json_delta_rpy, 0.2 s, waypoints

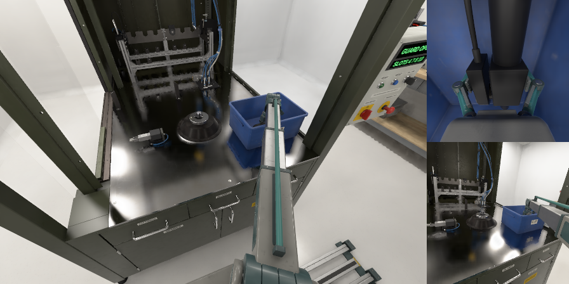R 785 -480 38, 0 0 -100, -100 -3 0, 82. Camera 34 142 801, 68 -24 -69, -33 -94 0

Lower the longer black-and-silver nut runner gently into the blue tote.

{"arm": {"position": {"x": -1.0, "y": 0.4, "z": -9.7}, "rotation": {"roll": -0.1, "pitch": 0.0, "yaw": 0.0}, "grip": 0.72}}
